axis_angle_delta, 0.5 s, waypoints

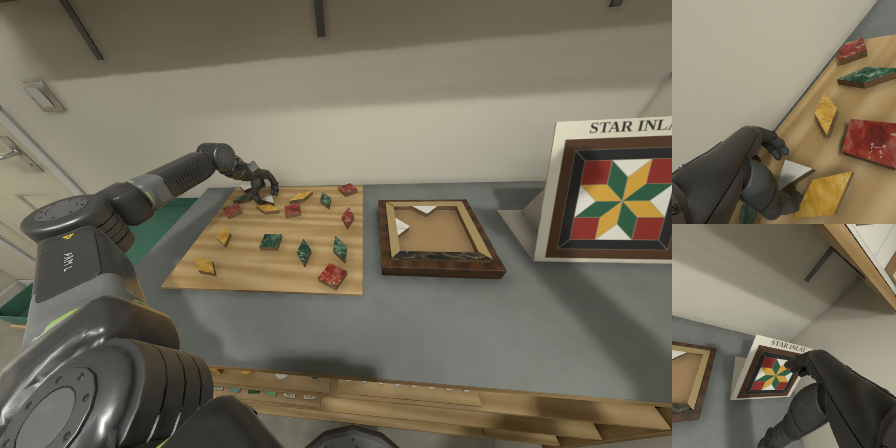R 599 -116 1229, 0 0 -100, 100 0 0, 96, tips 15 -12 123, 21 106 124, 4 106 125, -13 107 122, -28 104 102. L 495 646 866, 0 0 -100, -98 -17 0, 53, tips 15 -13 124, 23 -80 125, 6 -81 125, -10 -40 66, -22 -39 59. Base. Head 36 35. Camera 135 54 1290, 58 48 -66, 58 -81 -8

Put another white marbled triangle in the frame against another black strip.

right position: 0.0 -0.1 0.0; rotation: 0.42 -0.90 -0.13 0.2
left position: -0.1 -0.7 0.0; rotation: -0.27 0.15 -0.95 0.3; gripper: 5.0; thumb: 0.0 -0.3 0.0; index: 0.0 0.3 0.0; middle: 0.0 0.2 0.0; ring: 0.0 0.0 0.0; little: 0.0 0.0 0.0
base: 0.0 0.0 0.0
